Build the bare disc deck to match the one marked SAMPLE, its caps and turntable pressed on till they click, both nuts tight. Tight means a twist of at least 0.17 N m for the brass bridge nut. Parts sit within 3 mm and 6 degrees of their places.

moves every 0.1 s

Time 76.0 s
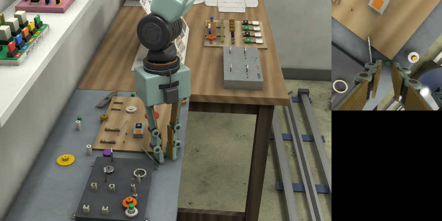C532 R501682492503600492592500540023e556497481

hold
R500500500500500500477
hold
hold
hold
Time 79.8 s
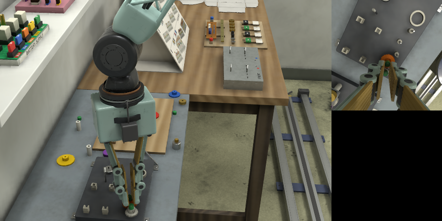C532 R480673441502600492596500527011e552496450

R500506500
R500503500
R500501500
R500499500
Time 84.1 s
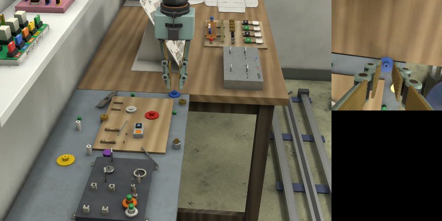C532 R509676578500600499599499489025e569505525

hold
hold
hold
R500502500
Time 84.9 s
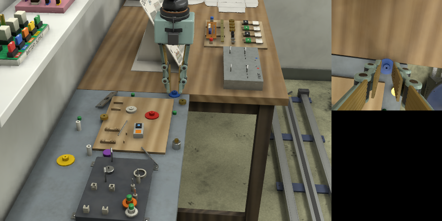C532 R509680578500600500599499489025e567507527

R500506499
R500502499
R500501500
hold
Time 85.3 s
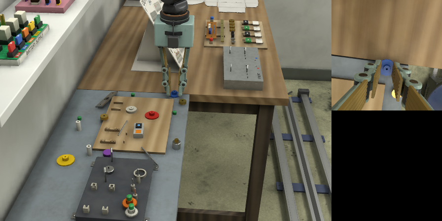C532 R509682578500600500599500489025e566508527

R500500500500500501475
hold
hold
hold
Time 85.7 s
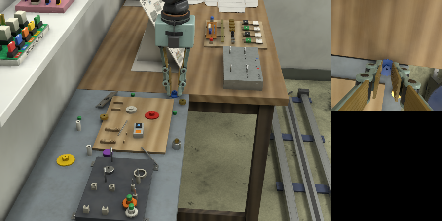C532 R509682578500600500599500489015e567508527

hold
hold
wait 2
R500493500
R500484499
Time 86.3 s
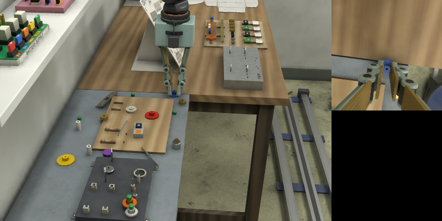C532 R509681578500600500599500489014e567507527

R500473496
R498469490
R495474475500501499500
R491483458
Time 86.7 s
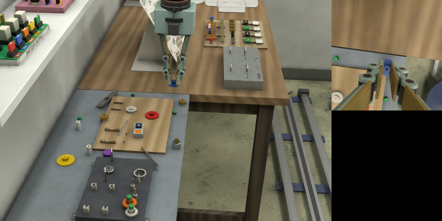C532 R508670573499600500599501488014e572500520

R488488446500502499500
R488488440
R488488438498501500500
R488489439498502500500
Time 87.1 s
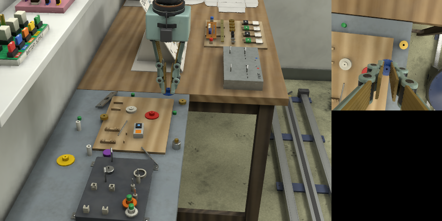C532 R504665552500600503599501486014e571493503

R487489439497502500500
R487489439497502500500
R488489440
R488492441497501500500
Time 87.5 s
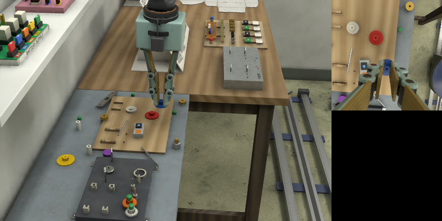C532 R498659522500600503599501483014e571488488

R488497442497502500500
R488502441
R488505440498502500500
R487507439
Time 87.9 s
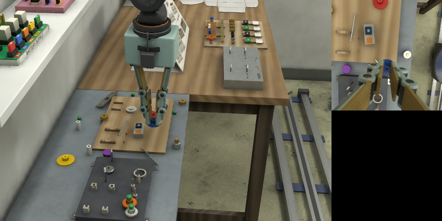C532 R493659497500600503598501481014e569487474

R487508438497502500500
R487508438
R487507438497501501500
R487507439498502501500
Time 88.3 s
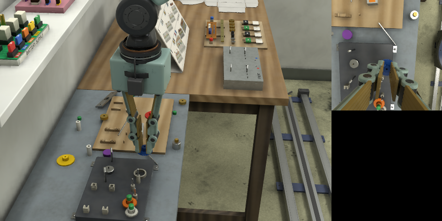C532 R487662471500600502598500478014e564488461

R488507443
R490507450
R493508466497501501500
R496509483
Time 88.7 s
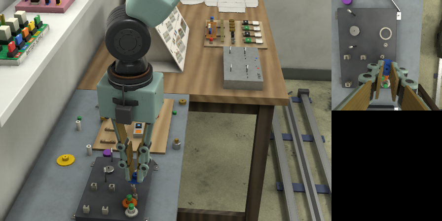C532 R483665450500600503597501476014e560491450

R498508495
R499507500498500500500
R500504501
hold
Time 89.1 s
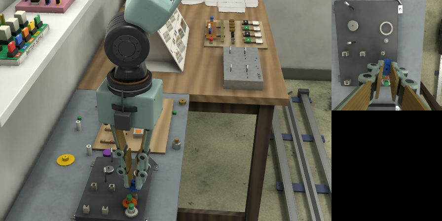C532 R483668449500600500597500476014e558492450

hold
hold
hold
R500502500
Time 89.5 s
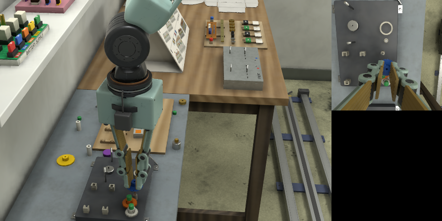C532 R483668449499600500597501476014e558492450

R500504500
R500505500
R500505500
R500505500
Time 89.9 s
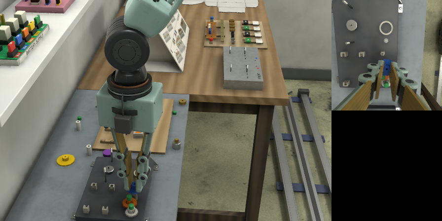C532 R483670449500600500597500476014e557493450

R500505501
R500504501
R500504500
R500505500
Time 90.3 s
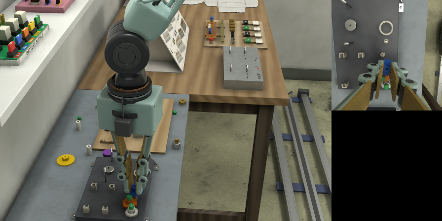C532 R483672449500600500597500476014e555494450

R500505500
R500505500
R500504500
R500505500
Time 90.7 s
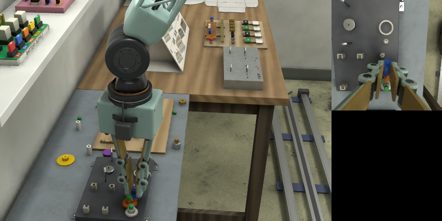C532 R483674449500600500597500476014e554495450

R500504500
hold
hold
hold
R500500499500500500510
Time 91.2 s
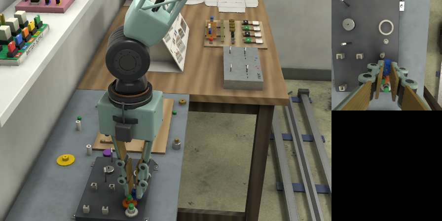C532 R483675449499600500597501476014e553495450

R500500499500500500509
R500500500
hold
hold
hold
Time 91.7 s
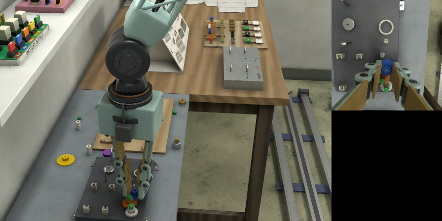C532 R483675449499600500597501476023e553495450

R500496500
R500489500
R500482504
R499479510501499500500
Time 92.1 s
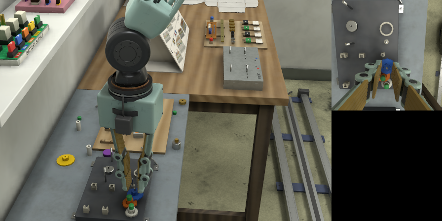C532 R483670450499600501597501476023e556493450

R498482524501498500500
R497488542502496500500
R496492556503495500500
R496492561504495500500
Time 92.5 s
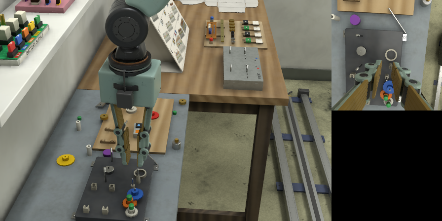C532 R481664469499600503598502482023e560491458

R495492564505495500500
R496492564506495500500
R496492563506495500500
R496492564506494500500
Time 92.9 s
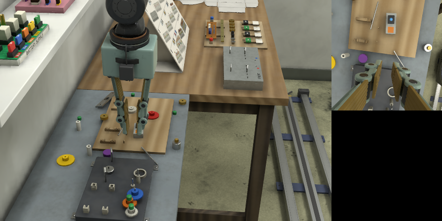C532 R480661493498600507599502489023e561491471

R495495564506494500500
R495498563506495500500
R496503563507495500500
R496508564507495500500
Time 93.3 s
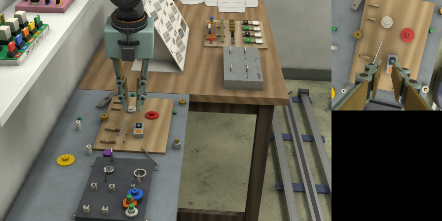C532 R478661523498599513600502499023e560494483

R495511564507495500500
R495512563506495500500
R495512563507494500500
R496512563507494500500
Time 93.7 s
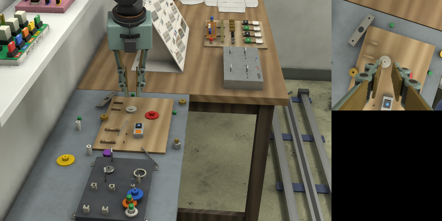C532 R476665547498598517600501506023e556501496

R495512562507495500500
R495512562506495500500
R496512553506496501500
R498511538505497501500
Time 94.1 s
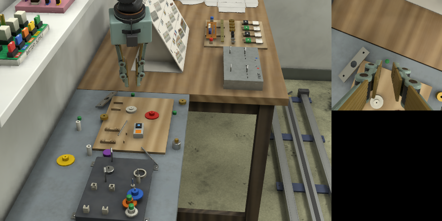C532 R475670574497597523599500514023e553508509

R498512520504498501500
R498516508
R499516502
R500511500
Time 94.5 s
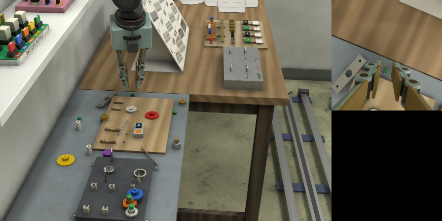C532 R474676578496597525599500515023e551513513

R500506499
hold
hold
hold
R500505500
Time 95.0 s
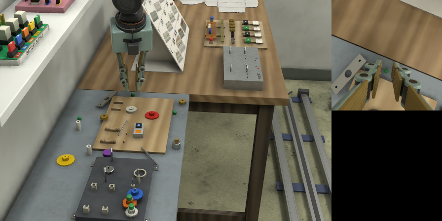C532 R474677578496597525599500515023e550513513

R500510500
R500512500
R500510500
R500506500
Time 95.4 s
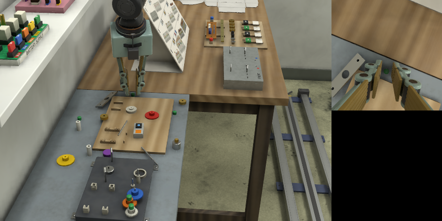C532 R474682577496597525599500515023e548515514

hold
hold
R500500500500500500477
hold
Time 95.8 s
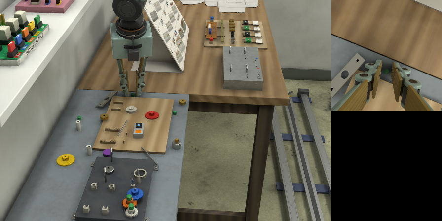C532 R474682577496597525599500515023e548516514

hold
hold
hold
hold
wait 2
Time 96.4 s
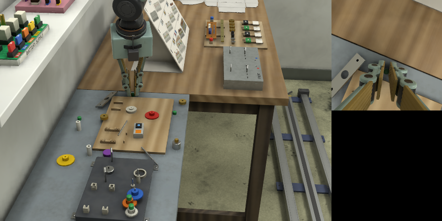C532 R474682577496597525599500515011e548516514

R500492500
R500483500
R501472495
R501469488
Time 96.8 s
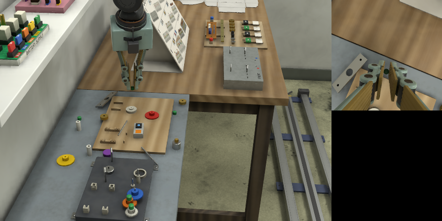C532 R474674576496597526599501515011e551512512

R502476469
R502486452
R503492440
R504492435
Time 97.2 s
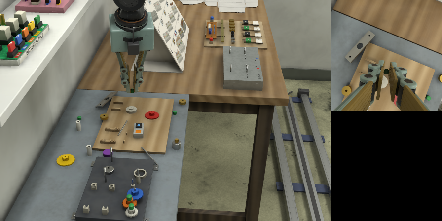C532 R476667555495596527599501515011e555503499

R505493433
R505493434
R505492434
R505493435
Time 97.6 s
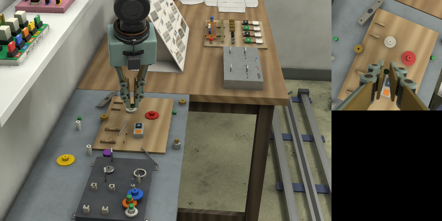C532 R478664527495596528599501515011e557496483

R504495435
R504498435
R505500434
R504502434
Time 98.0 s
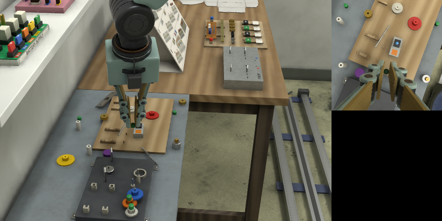C532 R480663499495596528599501515011e559492467

R504503434
R504503434
R505503433
R505504434
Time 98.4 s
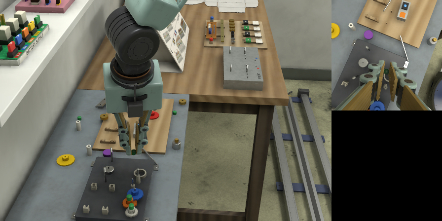C532 R481664471495596528599501515011e559491451

R504503437
R503503443
R502505461
R501507480
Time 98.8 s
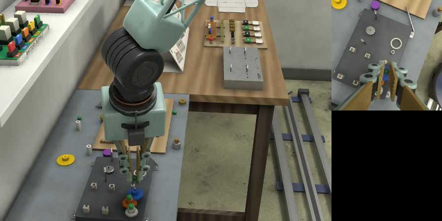C532 R483665450496596528599500515011e559492438

R500508493
R499507498
R499505500
hold
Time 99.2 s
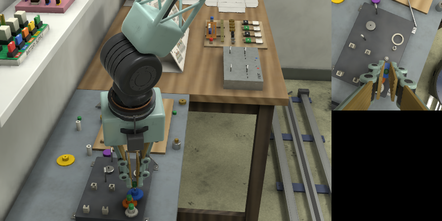C532 R483668449496597525599500515011e558493438

hold
hold
R500502500
R501504501
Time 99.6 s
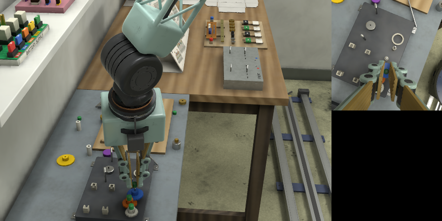C532 R483668449496597525599500515011e557493438

R501505501
R500505500
R499505499
R500505500
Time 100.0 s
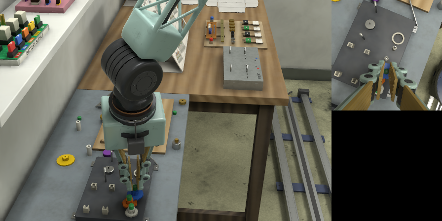C532 R483671449496597526599500515011e556494438

R500505500
R500505500
R500506500
R500507500
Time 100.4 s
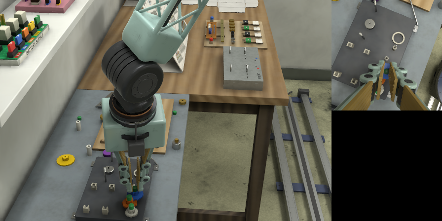C532 R483671449496597526599500515011e555495438

R500505500
R500503500
R500501500
R500499500
